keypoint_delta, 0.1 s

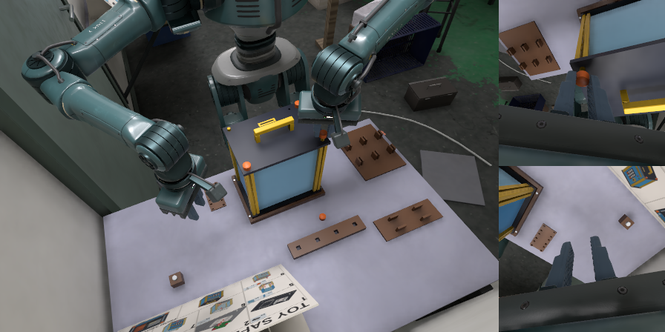R -167 544 286, 0 100 1, -30 0 -95, 24. L 115 501 439, 4 97 26, -99 0 16, 17. Base. Camera 768, -8 81 58, 100 10 0

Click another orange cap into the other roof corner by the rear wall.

L500503499518500498485500504 B500500500
